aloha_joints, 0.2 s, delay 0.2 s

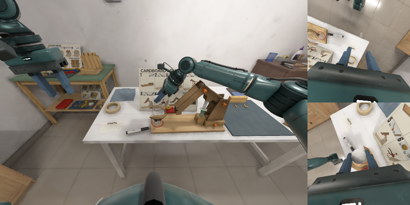R joints 91 29 -85 82 106 -64 152, 547 -19 209, 10 56 -82, 98 -20 -1, 40. L joints 119 63 -89 103 113 -109 -125, 399 302 339, 0 -8 -100, -16 98 -7, 44. Torso joints 325. Base. Head 0 38. Camera 116 0 516, 79 0 -62, 0 -100 0
[2.071, 1.097, -1.556, 1.798, 1.977, -1.909, -2.187, 0.40, 1.581, 0.508, -1.488, 1.438, 1.849, -1.122, 2.652, 0.36, 0.325, 0.000, 0.000, 0.000, 0.001, 0.664]

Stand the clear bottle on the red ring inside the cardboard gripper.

[2.070, 1.096, -1.556, 1.796, 1.976, -1.909, -2.189, 0.40, 1.568, 0.507, -1.490, 1.436, 1.842, -1.114, 2.647, 0.27, 0.325, 0.000, 0.000, 0.000, 0.001, 0.664]
